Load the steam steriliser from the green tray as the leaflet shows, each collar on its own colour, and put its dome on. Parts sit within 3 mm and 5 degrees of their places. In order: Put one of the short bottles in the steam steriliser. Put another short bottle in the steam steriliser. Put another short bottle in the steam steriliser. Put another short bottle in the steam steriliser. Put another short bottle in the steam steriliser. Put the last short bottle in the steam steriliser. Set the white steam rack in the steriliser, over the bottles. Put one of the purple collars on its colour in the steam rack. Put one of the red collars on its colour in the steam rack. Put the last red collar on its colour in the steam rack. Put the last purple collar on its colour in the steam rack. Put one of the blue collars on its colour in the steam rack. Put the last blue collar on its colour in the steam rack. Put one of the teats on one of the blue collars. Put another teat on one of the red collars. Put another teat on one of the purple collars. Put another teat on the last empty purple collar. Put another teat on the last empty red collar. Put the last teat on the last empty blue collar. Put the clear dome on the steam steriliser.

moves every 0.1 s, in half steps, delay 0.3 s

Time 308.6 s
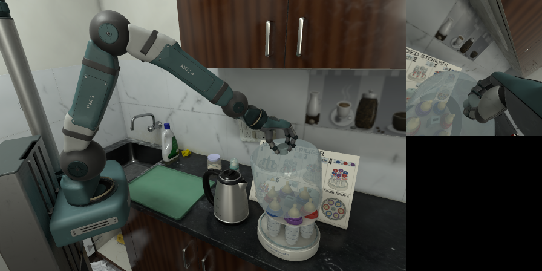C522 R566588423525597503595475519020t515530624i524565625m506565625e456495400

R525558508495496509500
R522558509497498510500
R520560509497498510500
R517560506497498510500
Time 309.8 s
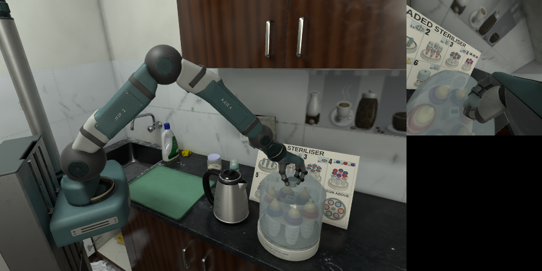C522 R576622427509600498597492524020t515530624i524565625m506565626e480513405

R500508500
hold
hold
hold
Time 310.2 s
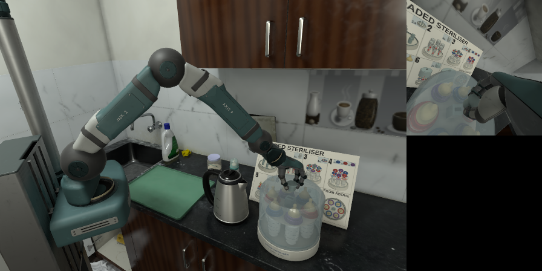C522 R576625427509600498597492524020t516530624i524566625m506565626e481515405

hold
Rt500510497i499495499m500494498
R501500498t500499500i500499500m500499500
Rt500498500i500502500m500502500
Rt500496500i500504500m500504500
Rt500489500i500511500m500510500
R500498500t500488500i500512500m500511500
Rt500492500i500507500m500506500
Ri500501500
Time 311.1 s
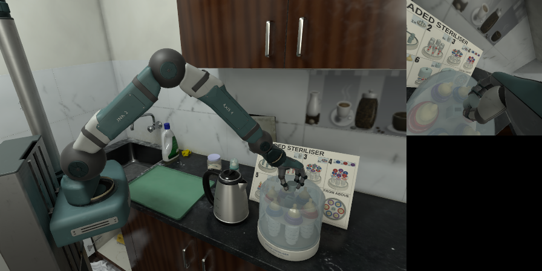C522 R576626427509600498597492524031t516525624i524571626m506571626e481515405

Ri500498500
R499498502
hold
hold
hold
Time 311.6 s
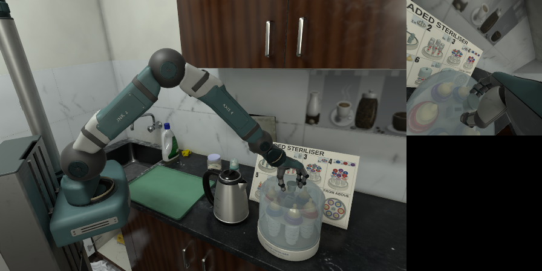C522 R576625427509600498597492524045t515517624i524577626m506577626e481515405

R500488500
R498472499
R490450497
R478436495
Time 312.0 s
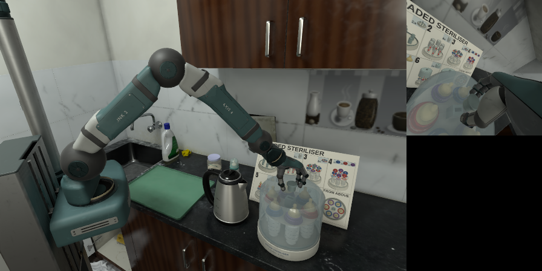C522 R576624427509600498597492524045t515517624i524577626m506577626e480514405

R455426490
R431426486
R411438482
R402454479
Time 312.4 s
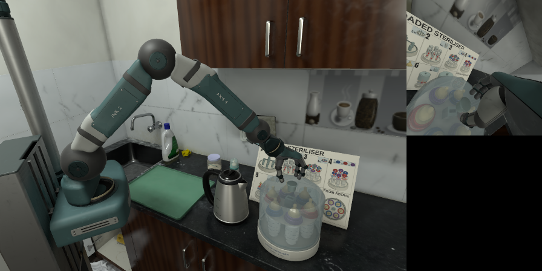C522 R571612426509600498597491524045t516517624i524577626m506577626e472506404

R396464477
R395468479
R404472479
R418476482
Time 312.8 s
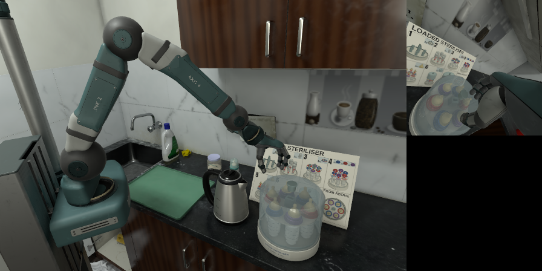C522 R548600421510599498597491524045t516517624i524577626m506577626e453493400

R441484487
R463490492
R482496496
R494498498
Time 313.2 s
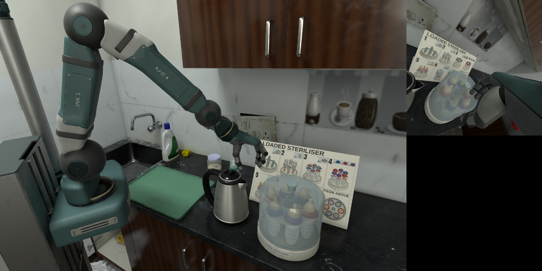C522 R533596418510599498597491524045t516517624i524577626m506577626e437487397

hold
R500500500
hold
hold
hold
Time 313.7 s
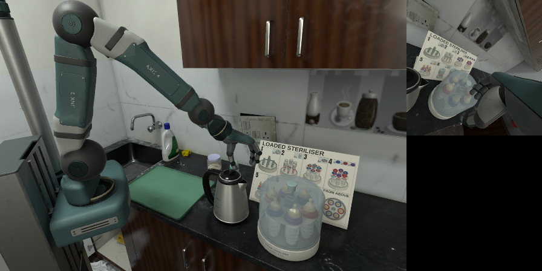C522 R531595418509600497597492524045t516517624i524577626m506577626e435487396

R501502498
hold
hold
hold
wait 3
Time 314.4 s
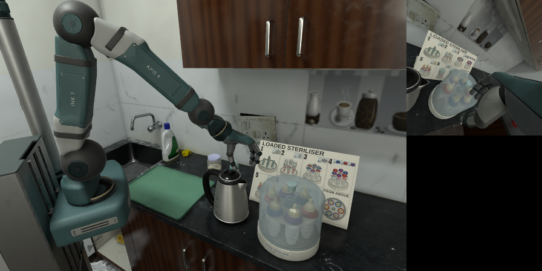C522 R532595417509600497597492523045t516517624i524577626m506577626e435487396

hold
hold
hold
hold
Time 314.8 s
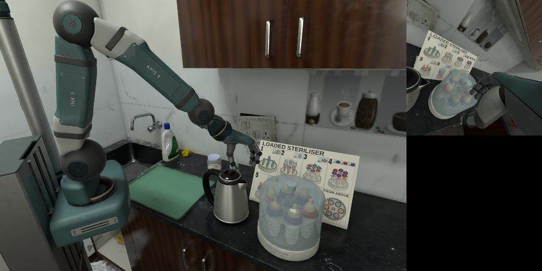C522 R532595417509600497597492523045t516517624i524577626m506577626e435487396

hold
hold
hold
hold
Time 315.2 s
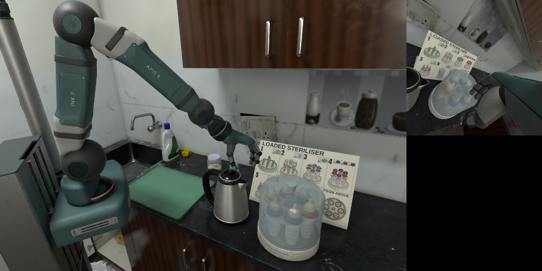C522 R532595417509600497597492523045t516517624i524577626m506577626e435487396

done
